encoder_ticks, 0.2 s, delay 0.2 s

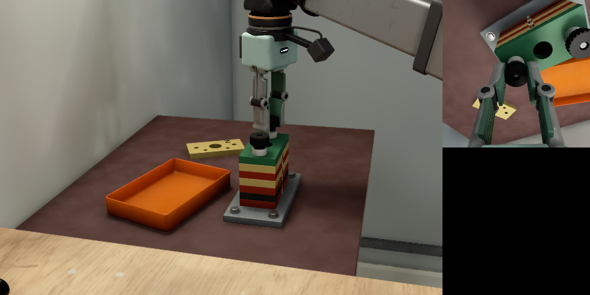R joints 35 102 162 162 0 -102 -10, 677 -442 120, 1 0 -100, 43 90 0, 24. Torso joints 513. Base. Camera 490 371 399, 29 -89 -36, -95 -30 -3
2449,3210,162,162,2051,891,1935,24,513,0,0,2048

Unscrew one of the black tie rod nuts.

2449,3211,160,160,2048,887,1239,19,513,0,0,2048
